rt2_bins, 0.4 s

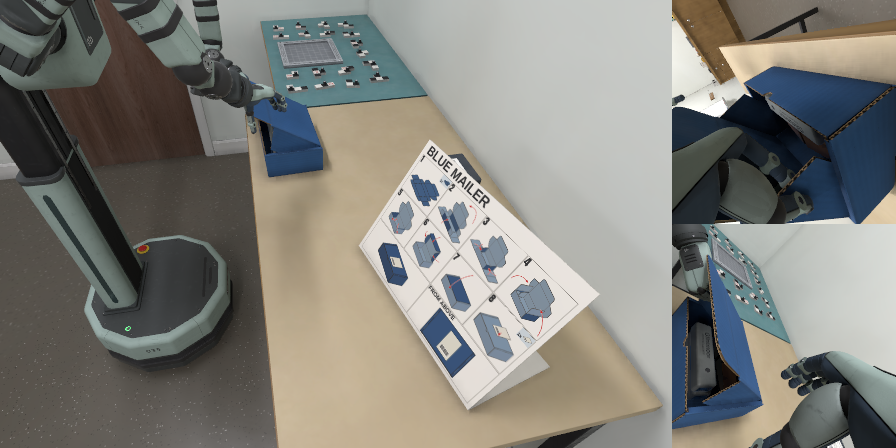R 489 -153 998, 17 15 -97, 70 68 23, 76, tips 12 -5 105, 18 84 105, 3 84 105, -11 84 102. L 512 114 894, 90 7 -43, -1 99 14, 0, tips 13 -20 104, 16 -29 100, 4 -30 100, -10 -40 103. Base. Camera 491 -1037 1511, 14 69 -71, 98 -19 1

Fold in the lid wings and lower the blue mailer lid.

0 137 174 144 118 140 71 15 128 128 128 128 128 128 128 128 128 128 128 128 128 128 128 128 128 128 255 128 128 128 128 128 128 128 128 128 128 128 128 128 128 128
